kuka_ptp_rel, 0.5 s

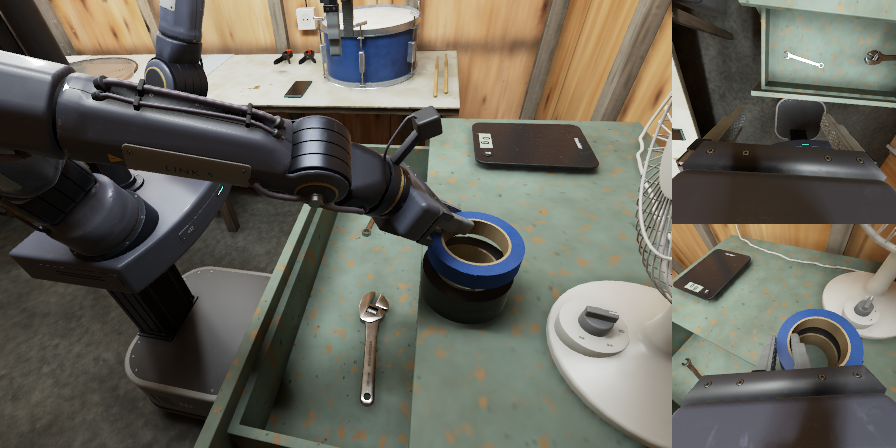R joints 19 41 27 80 -16 18 -30, 699 -169 252, 68 39 -61, 50 -87 0, 20. L joints -15 20 0 75 -19 91 16, 475 195 379, 0 0 -100, 0 -100 0, 110. Torso joints 432. Camera 649 -550 581, -22 71 -67, 97 22 -9

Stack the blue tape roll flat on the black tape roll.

R: PTP_REL {A1 0.83, A2 0.09, A3 0.25, A4 1.18, A5 0.03, A6 -1.09, A7 -0.51}
R: GRIP(0.0)
